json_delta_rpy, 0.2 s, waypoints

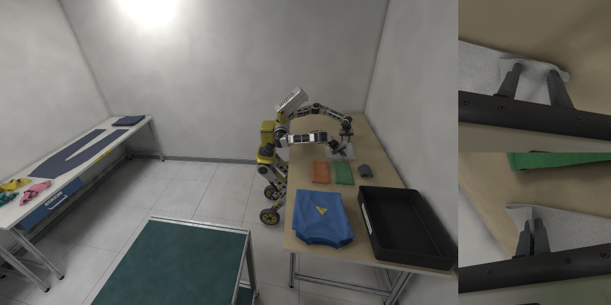R 554 -54 826, 64 10 -76, -77 0 -64, 3. L 596 171 828, 7 4 -100, 100 -1 7, 42. Base. Camera 148 -1687 1913, -29 79 -54, 96 26 -13

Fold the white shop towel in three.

{"right": {"position": {"x": 0.1, "y": -0.1, "z": -0.1}, "rotation": {"roll": 0.0, "pitch": -0.1, "yaw": 0.0}, "grip": 0.00}, "left": {"position": {"x": -0.9, "y": 11.1, "z": -0.1}, "rotation": {"roll": -1.5, "pitch": 0.1, "yaw": 0.0}}, "base": {"forward": -0.1, "left": -0.1, "turn_left": 0.0}}
